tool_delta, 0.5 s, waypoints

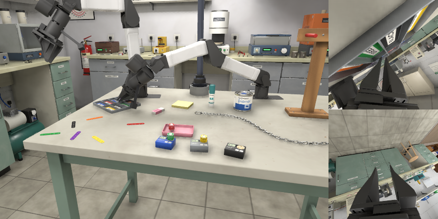R -474 110 948, -53 80 -28, 12 -26 -96, 32. L -209 298 998, -71 55 44, -69 -67 -27, 9. Camera 322, 0 33 94, 100 1 0

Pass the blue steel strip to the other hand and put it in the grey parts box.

R500500500500500500500 L482520468500500500522
